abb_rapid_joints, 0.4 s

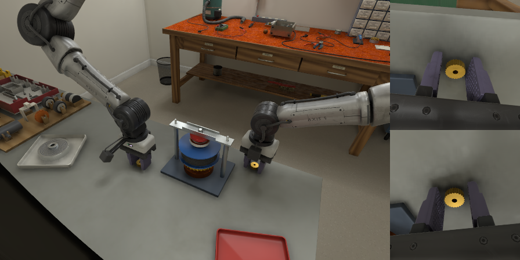R joints 40 31 -116 103 27 -62 -91, 207 -128 17, 0 0 -100, 22 -98 0, 35. L joints -29 35 -63 110 -12 -67 78, -19 148 15, 0 0 -100, -11 99 0, 35. Torso joints 755. Base. Camera 494 321 531, -62 -50 -61, -64 77 2
T_ROB_R: MoveAbsJ [39.9,30.7,-116.0,103.2,26.9,-62.0,-91.4], vmax, fine, tool0;
T_ROB_R: g_MoveTo 34.7;
T_ROB_L: MoveAbsJ [-28.6,34.7,-62.5,109.5,-12.2,-67.4,78.4], vmax, fine, tool0;
T_ROB_L: g_MoveTo 34.6;
Set_torso [754.8];
Set_base [0.0,0.0,0.0];

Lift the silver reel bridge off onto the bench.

T_ROB_R: MoveAbsJ [40.1,30.9,-116.0,104.0,27.0,-62.5,-91.3], vmax, fine, tool0;
T_ROB_R: g_MoveTo 40.1;
T_ROB_L: MoveAbsJ [-28.7,34.9,-62.5,110.2,-12.3,-67.9,78.3], vmax, fine, tool0;
T_ROB_L: g_MoveTo 40.0;
Set_base [-0.1,-0.1,0.0];
